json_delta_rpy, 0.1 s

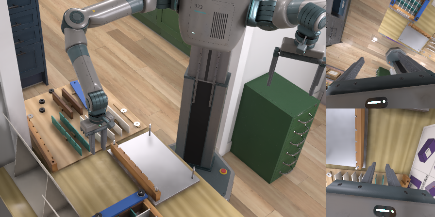R 649 -312 984, 1 0 -100, 79 -61 1, 38. L 576 358 1453, 0 0 -100, 0 -100 0, 128. Base. Camera 1837 224 2320, -74 -17 -65, -28 96 7

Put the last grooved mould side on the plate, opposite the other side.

{"right": {"position": {"x": 2.0, "y": -29.4, "z": -0.3}, "rotation": {"roll": -0.1, "pitch": -0.1, "yaw": -0.3}}}
